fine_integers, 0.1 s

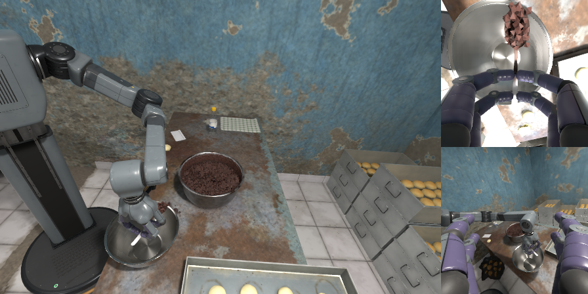R 616 -74 585, -1 100 -7, 98 -1 -22, 151, tips 22 -87 176, 22 87 176, -22 87 176, -22 -87 176. L 658 211 178, -3 6 -100, 91 42 0, 1, tips 22 11 156, 22 -9 156, -22 -11 156, -22 13 156. Camera 1092 71 827, -55 61 -57, 70 71 8
61650,-7402,58459,-13559,-10968,-10113,15130,2211,-8740,17601,2211,8720,17607,-2211,8720,17607,-2211,-8719,17607,65774,21077,17788,-16626,-25983,-538,50,2194,1090,15575,2211,-880,15628,-2211,-1060,15604,-2211,1270,15591

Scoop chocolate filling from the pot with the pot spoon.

61634,-7440,58465,-13548,-10967,-10116,15130,2211,-8739,17601,2211,8718,17607,-2211,8718,17607,-2211,-8718,17607,67192,17680,17965,-14909,-27331,-220,0,2194,794,15379,2211,-395,15318,-2211,-467,15301,-2211,850,15350
